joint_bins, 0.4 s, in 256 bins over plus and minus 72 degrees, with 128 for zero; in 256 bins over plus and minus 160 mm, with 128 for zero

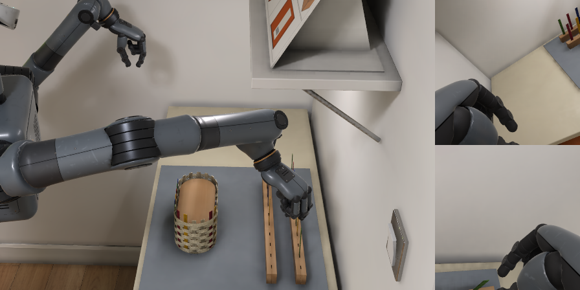R joints 107 44 -114 64 -96 70 -86, 713 -186 174, 7 -1 -100, 64 -76 5, 5, tips 16 31 123, 25 61 125, 6 43 74, -13 41 66. L joints -12 57 51 133 75 -102 14, 385 469 281, 0 0 -100, -100 0 0, 5, tips 17 -32 124, 25 -61 125, 6 -44 75, -13 -40 67. Torso joints 591. Base. Camera 332 -1339 1134, 14 83 -54, 99 -17 0

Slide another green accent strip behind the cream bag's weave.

128 128 128 127 128 128 127 12 128 128 128 128 128 128 128 128 128 128 128 128 128 128 128 128 128 128 128 11 128 128 128 128 128 128 128 128 128 128 128 128 128 128 128 128
